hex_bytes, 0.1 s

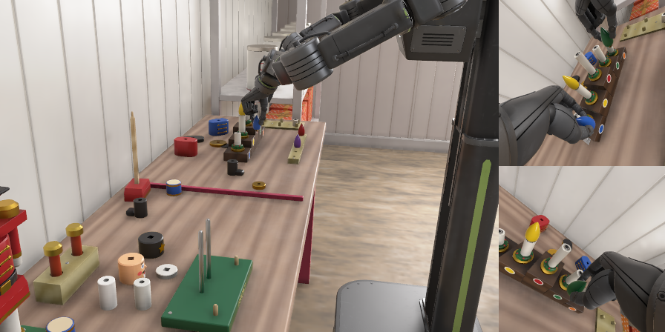R 54 353 1631, -2 100 0, -95 -1 32, 9, tips 13 24 105, 13 52 106, 6 38 54, -8 35 49, -18 34 44. L 28 383 1452, 4 100 -4, 70 -5 -71, 8, tips 13 -24 104, 13 -52 105, 6 -38 54, -9 -35 49, -18 -34 44. Base. Camera 507, 0 34 94, 100 -1 0

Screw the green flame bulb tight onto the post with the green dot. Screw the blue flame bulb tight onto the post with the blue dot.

7F08907CC7F17F9821FFF8008008008008008008008008008008008008008008007A57717D17FC800740FFF800800800800800800800800800800800800800800800800800800
